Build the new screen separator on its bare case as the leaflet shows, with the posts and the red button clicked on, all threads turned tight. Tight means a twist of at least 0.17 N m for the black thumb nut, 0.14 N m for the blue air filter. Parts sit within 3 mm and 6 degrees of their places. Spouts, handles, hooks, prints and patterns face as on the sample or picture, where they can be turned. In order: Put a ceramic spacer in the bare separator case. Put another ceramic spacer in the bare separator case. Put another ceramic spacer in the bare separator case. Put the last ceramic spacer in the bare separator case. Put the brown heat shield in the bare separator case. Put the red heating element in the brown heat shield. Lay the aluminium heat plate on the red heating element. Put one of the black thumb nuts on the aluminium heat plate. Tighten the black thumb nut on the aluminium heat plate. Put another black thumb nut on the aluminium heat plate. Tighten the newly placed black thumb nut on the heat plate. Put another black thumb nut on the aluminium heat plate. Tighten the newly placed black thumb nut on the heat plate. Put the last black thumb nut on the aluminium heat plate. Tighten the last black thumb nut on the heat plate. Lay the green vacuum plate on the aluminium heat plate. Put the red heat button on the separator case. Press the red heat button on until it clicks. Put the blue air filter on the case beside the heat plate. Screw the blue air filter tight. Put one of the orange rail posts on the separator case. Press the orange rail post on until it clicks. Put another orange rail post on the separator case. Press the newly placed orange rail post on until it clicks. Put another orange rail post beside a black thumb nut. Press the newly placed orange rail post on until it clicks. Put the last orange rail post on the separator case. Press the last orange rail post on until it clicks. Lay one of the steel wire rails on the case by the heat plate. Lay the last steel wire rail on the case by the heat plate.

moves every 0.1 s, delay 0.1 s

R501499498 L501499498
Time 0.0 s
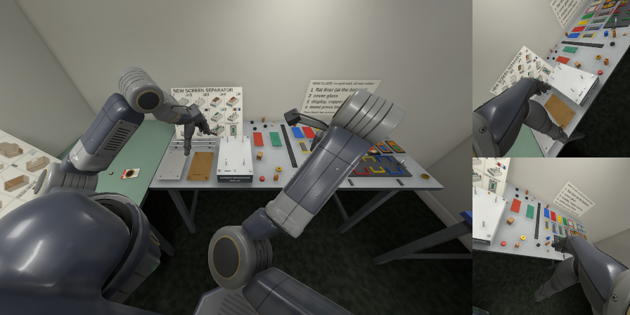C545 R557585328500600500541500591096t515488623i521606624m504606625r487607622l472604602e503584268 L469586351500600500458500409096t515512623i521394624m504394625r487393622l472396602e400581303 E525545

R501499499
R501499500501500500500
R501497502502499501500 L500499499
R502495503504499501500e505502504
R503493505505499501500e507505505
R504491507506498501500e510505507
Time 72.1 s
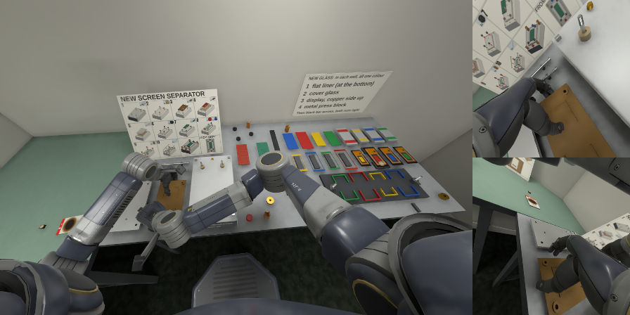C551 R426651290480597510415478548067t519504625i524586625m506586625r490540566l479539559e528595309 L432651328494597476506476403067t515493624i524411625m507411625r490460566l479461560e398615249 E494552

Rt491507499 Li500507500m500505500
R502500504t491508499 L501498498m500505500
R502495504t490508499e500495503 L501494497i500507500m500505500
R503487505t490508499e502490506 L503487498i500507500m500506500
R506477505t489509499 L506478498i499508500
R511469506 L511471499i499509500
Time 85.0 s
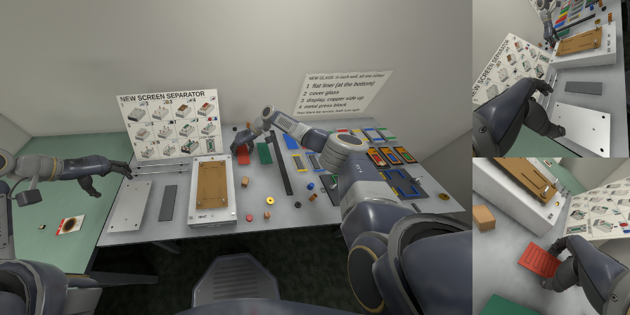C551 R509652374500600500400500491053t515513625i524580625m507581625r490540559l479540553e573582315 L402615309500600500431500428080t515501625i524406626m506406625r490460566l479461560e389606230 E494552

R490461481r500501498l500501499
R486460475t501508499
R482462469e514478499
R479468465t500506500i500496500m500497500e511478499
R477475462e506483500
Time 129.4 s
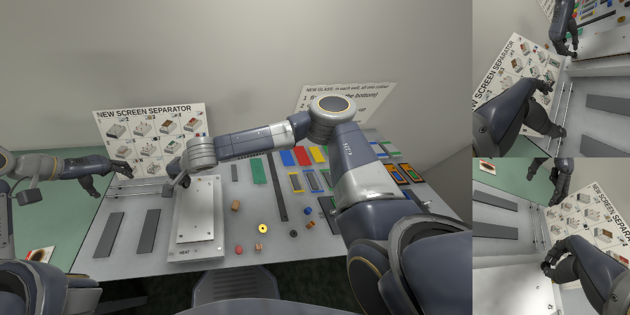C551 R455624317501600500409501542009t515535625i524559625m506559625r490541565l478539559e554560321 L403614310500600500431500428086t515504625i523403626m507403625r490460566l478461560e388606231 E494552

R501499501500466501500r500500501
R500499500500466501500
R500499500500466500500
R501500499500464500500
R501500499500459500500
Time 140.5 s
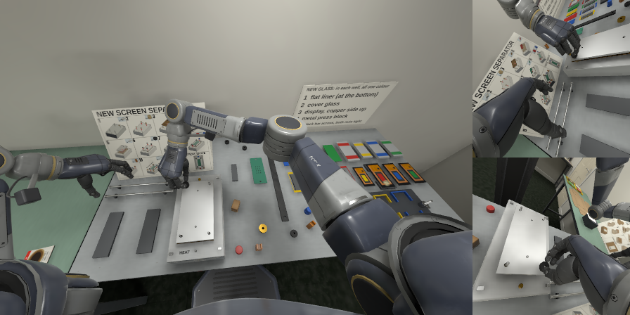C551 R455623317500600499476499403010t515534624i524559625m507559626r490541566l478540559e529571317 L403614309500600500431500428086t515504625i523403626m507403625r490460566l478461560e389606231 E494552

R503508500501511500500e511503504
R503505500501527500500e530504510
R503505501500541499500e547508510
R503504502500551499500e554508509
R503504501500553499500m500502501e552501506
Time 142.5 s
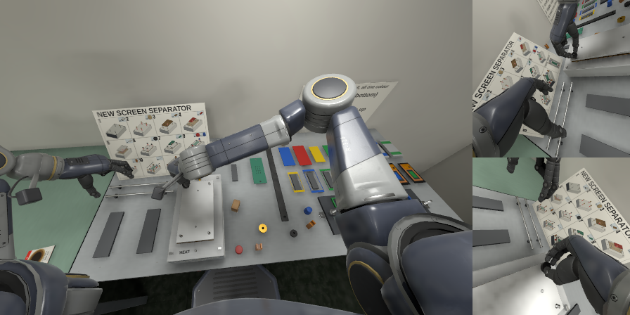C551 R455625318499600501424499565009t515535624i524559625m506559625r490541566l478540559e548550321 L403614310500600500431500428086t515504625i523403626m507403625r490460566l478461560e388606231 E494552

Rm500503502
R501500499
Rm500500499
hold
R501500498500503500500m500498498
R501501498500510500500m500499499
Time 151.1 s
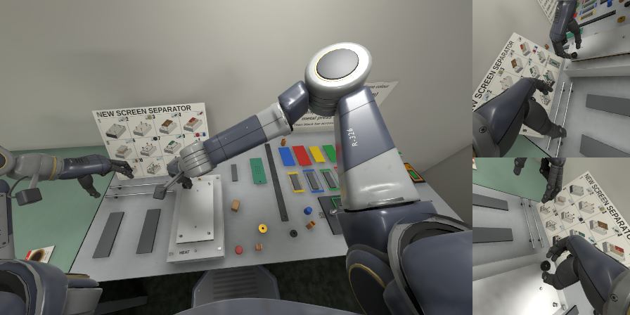C551 R455624317500600500417500555030t515524624i524569625m507569625r490541566l478540559e544536317 L403614309500600500431500428086t515504625i523403626m507403625r490460566l478461560e388606231 E494552

R500499500499474501500
R501499500500474501500
R501499500501474500500e521538511
R501499500501473500500e521557512
R501500500500472500500e514561508
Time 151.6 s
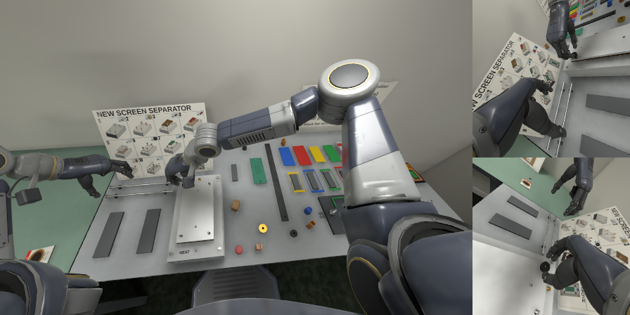C551 R455624317500600500400500509030t515524624i524569625m507569625r490541566l478540559e554543319 L403614310500600500431500428086t515504625i523403626m507403625r490460566l478461560e388606231 E494552

R501500500500471500500e505556503
R501500499500468500500
R501502499501473501500
R501505499501486501500
R502510499
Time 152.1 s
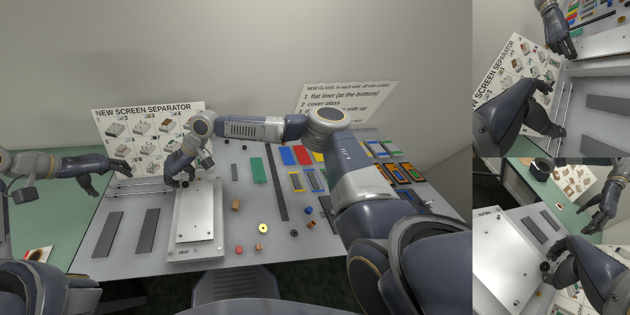C551 R455623317499600500408499460030t515524624i524569625m507569625r490541566l478540559e555567321 L403613309500600500431500428086t515504625i523403626m507403625r490460566l478461560e388605231 E494552

R502511499
R501508500
R500504499
hold
hold
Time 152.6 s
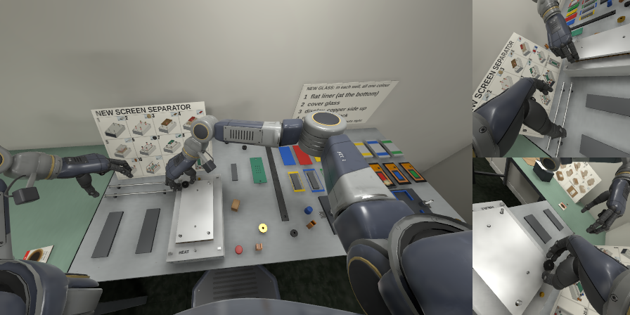C551 R455628317499600500409499459030t515524624i524569625m507569625r490541566l478540559e554570321 L403613309500600500431500428086t515504625i523403626m507403625r490460566l478461560e388605231 E494552

hold
Rt500505500i500496500m500495500
hold
Ri500496500m500495500
Rt500504500i500496500m500496500
Ri500496500
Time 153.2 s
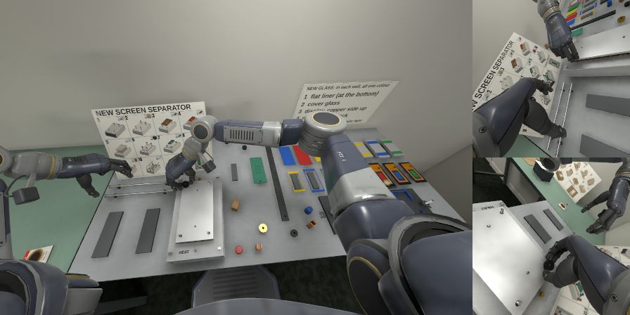C551 R455628317499600500409499459021t515528624i524565625m507564626r490541566l478540559e554570321 L403613309500600500431500428086t515504625i523403626m507403625r490460566l478461560e388605231 E494552

Rt500502500i500500499m500498499
Rt501510497i499497499m499495497r500500498l501500499
Rt502518494i499494498m499491496r500500497l501500497
R502499499500503500500t502520493i499492498m499490496
R501499499500509500500i499492498m500489496r500500497l501500497
R501498499500514500500r500500497
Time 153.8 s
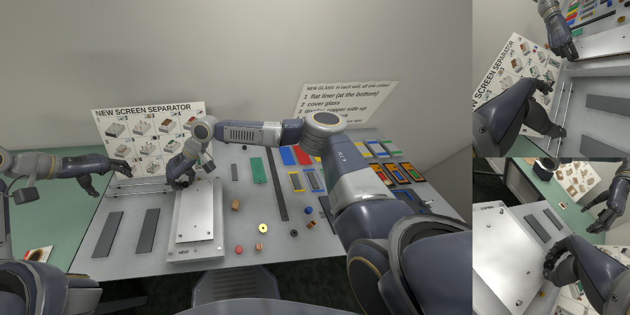C551 R455628317500600500408500460016t515531624i523562624m506563625r490540564l479540557e555570321 L403613309500600500431500428086t515504625i523403626m507403625r490460566l478461560e388605231 E494552

R502498499500516500500l500500498
R502499500500519500500r500500497l500500498e505484501
R502499499501524500500
R502498499501529500500i499492497m499488495r500501497l500501498
R502499499500531500500e496480500
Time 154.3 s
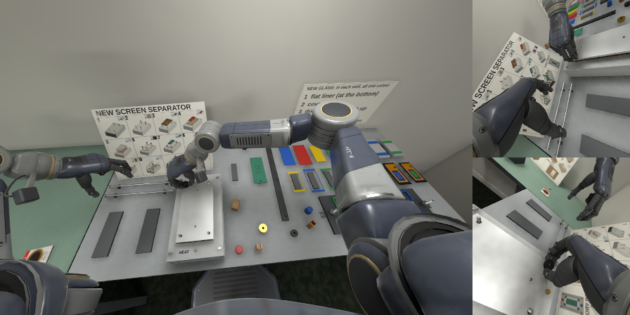C551 R455628317500600500400500493016t515532624i524562625m506563626r490540560l479540554e558562321 L403613309500600500431500428086t515504625i523403626m507403625r490460566l478461560e388605231 E494552

R502499499499532500500e497506501
R502499498499534500500r500501498l500501498e494528500 Le500499502
R501499499500535500500e490538499
R501498499500534500500e482530498
R501498499500528500500t505517494i498491497r499501499
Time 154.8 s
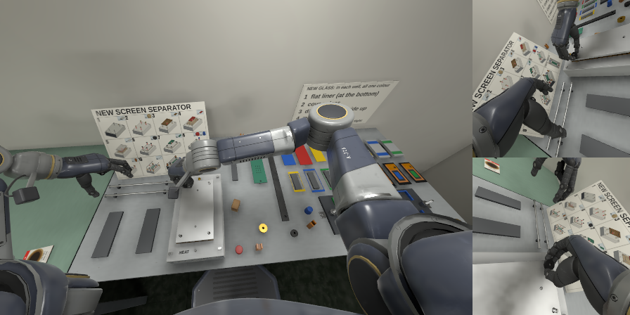C551 R455628317499600500414500551015t513532623i524562624m506563625r490542556l478541551e556567321 L403613309500600500431500428086t515504625i523403626m507403625r490460566l478461560e388605231 E494552

R501498500501516500500
R502498500
hold
Rt507518494r500501500
R502498500500504499500
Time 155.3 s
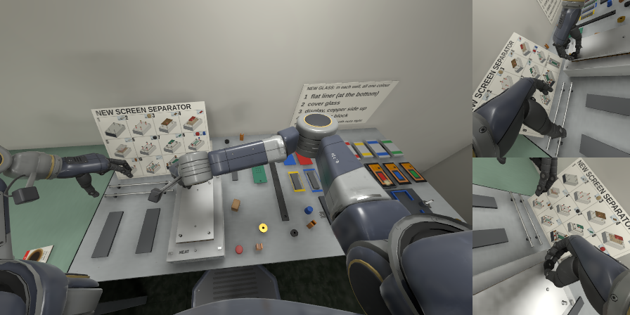C551 R455627317499600501430499572015t513532623i525561624m506562625r490542556l478542551e551571321 L403613310500600500431500428086t515504625i523403626m507403625r490460566l478461560e388605231 E494552

R502498500500513499500
R502498499500522500500
R502499499499530500500e473501497
R502499499499532500500
R502498499500529500500
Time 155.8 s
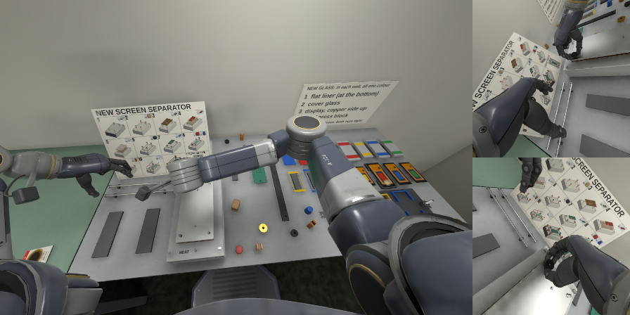C551 R455628317499600500455500589015t513532623i525561624m506562625r490543556l478542551e543572320 L403613309500600500431500428086t515504625i523403626m507403625r490460566l478461560e388605231 E494552

R502498499500522500500
R502498499500511499500t509518494i497491497
hold
R503499499500501500500
Rt511518494
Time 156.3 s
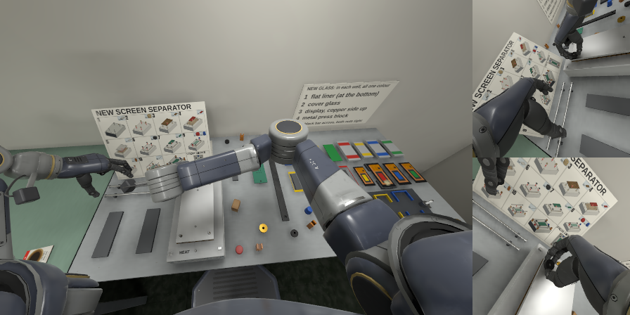C551 R455628317500600500484500599015t512532623i525561624m506563625r490543556l478542551e534574318 L403613309500600500431500428086t515504625i523403626m507403625r490460566l478461560e388605231 E494552

hold
R503498499t507511497i498494498m500493497
Rt500502500i500499500m500499500
R503498499500499500500t499499500i500501500m500501500
R503498499500494500500t499498500i500502500m500502500
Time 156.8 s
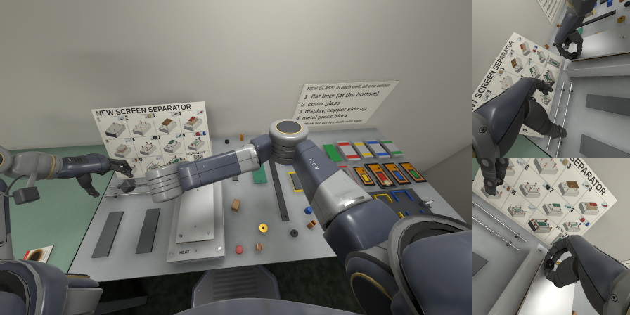C551 R455627317499600500485500599016t512531624i525562625m506563626r490543556l478542551e534574318 L403613309500600500431500428086t515504625i523403626m507403625r490460566l478461560e388605231 E494552

R502499499500490499500t500497499i500503499m500503499
R501500499500489500500t500495500i499504500m500506500r500499501l500499501
R501500499500488500500t502495500i499505500m500505500r500500503e511496503
R501500499500484500500t503496501i499504501r500499504l500499504
R501499499500483500500r500497504
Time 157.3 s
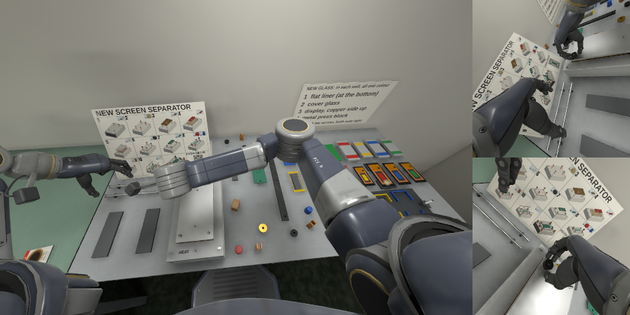C551 R455627317500600500471500596026t512527623i525567625m506568625r490542557l478541551e538573319 L403613310500600500431500428086t515504625i523403626m507403625r490460566l478461560e388605231 E494552

R501500499500490500500r500498506l501499506
Rr500500504l501500503
Rr500501503l500500503
R501499499r500500502l500500502
Rt501505500i499494500m500495500r500499502l501499502
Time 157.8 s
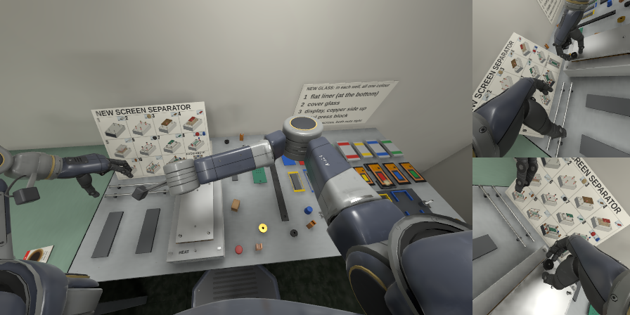C551 R455628317500600500454500589031t514524624i524570626m506570625r490541564l478540558e542573320 L403613310500600500431500428086t515504625i523403626m507403625r490460566l478461560e388606231 E494552

hold
Ri500494500m500495500
Rt500504500i500498500m500495500
Ri500499500
Rt500501500i500497499m500499499
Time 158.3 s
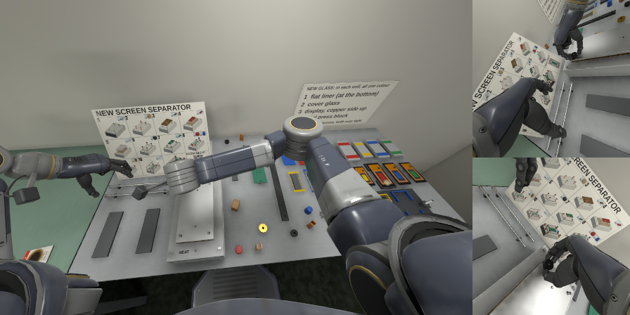C551 R455627317500600500455500589021t515529624i524565626m506564626r490540566l479539560e542573320 L403613310500600500431500428086t515504625i523403626m507403625r490460566l478461560e388606231 E494552

Rt501507498i499493498m500496498r500500499l500500499
Rt501515495i499490497m500492496r500500497l500500497
Rl501500497
Rt501513496r500500497
R501499499500503501500m500493498r500500497l501501497
R500499499500510501500i498491498e491499499
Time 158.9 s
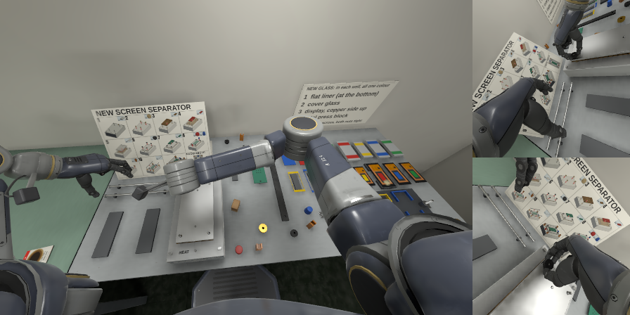C551 R456628317500600500455500589016t516532624i525563625m506562625r490540563l479539556e542573320 L403613309500600500431500428086t515504625i523403626m507403625r490460566l478461560e388606231 E494552

R500499499500518500500r500500497l500500498
R500499499500524500500r500501497l500500498
R500500499500527500500
R501500499500529500500t506514496m500492497r500501498l500501498e472504491
R501499499500529500500t508515496r500501498
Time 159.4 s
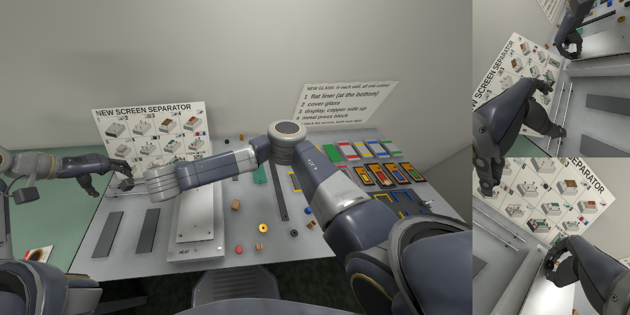C551 R455627317499600500494500600016t510531623i524561626m506563625r490541558l479540553e533575317 L403613310500600500431500428086t515504625i523403626m507403625r490460566l478461560e388605231 E494552

R501499498500529500500t509514496
R500499498499527500500t511513497m499493497r500501499l500501499e476500490
R500500498499523500500t512511497i498494498r499501499e479489493
R499499499500517500500t513509498m499494498e484486495
R499499499500509500500t512508498m500496498r500501499
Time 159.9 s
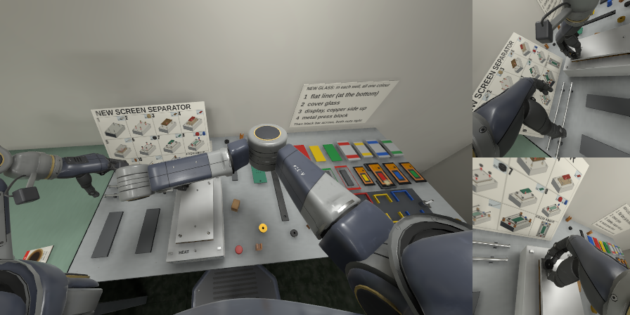C551 R455627317500600500541500591014t508533623i525562626m506561625r490542556l478541551e520574313 L403613310500600500431500428086t515504625i523403626m507403625r490460566l478461560e388605231 E494552

R500499499500503500500t512507499
Rt506509498m500495498
Rt505513496i498491497m500492497
R501499499t503509497i499494498m500495498
Rt500501500i500499500m500499500e498495500
R501498499500498500500t500498500i500502500m500502500e501490502
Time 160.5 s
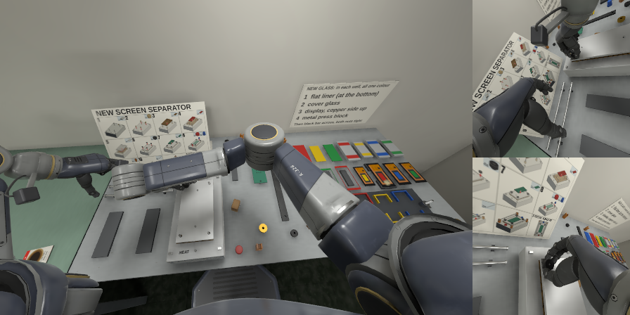C551 R455627317500600500545500589016t516531624i525562626m506563625r490543556l478541551e518572312 L403613310500600500431500428086t515504625i523403626m507403625r490460566l478461560e388605231 E494552

R501499499500491500500t500497500i499503500m500503500e504487504
R501499499500485500500t500496500i499504500m500504500
R501499499500482500500t500495500i500507500m500505500r500499502l500499501
R501500500500477501500i500505500m500505500r500497503l501498503
R502500500500463501500m500503500r500498506l501498505
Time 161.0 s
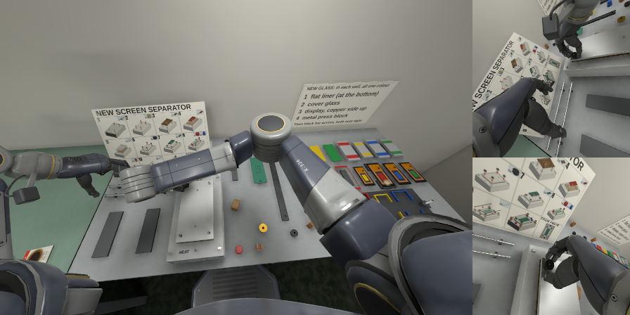C551 R455627317500600500527500596026t515527624i524568626m506568625r490542556l478541551e522568314 L403613310500600500431500428086t515504625i523403626m507403625r490460566l478461560e388605231 E494552

R502499499500454500500i499500500m501501500r500499504
R502499499501457500500t500499501r500500503
R502499499501468501500r500500502l500500502e531494507
R501499499500484501500r500500502
Rr500500502l500500502
